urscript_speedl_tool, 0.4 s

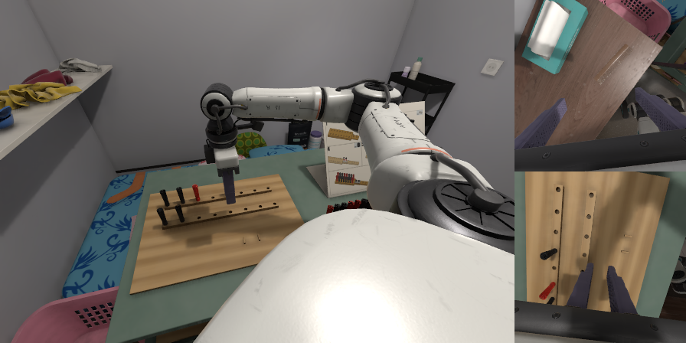R -75 413 423, 1 100 -1, 24 -1 -97, 26. L -566 265 -161, 0 100 0, 57 0 82, 128. Base. Head -55 38. Camera 1310, 0 62 79, 100 0 0

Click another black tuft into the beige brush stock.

speedl(in_tool([-0.263, -0.071, 0.025, 0.00, 0.00, 0.00]), a=5) # right
rq_move(203) # right
speedl(in_tool([0.000, 0.000, 0.000, 0.00, 0.00, 0.00]), a=5) # left
rq_move(0) # left
set_base([0.000, 0.000, 0.000])
set_head([0.00, 0.00])
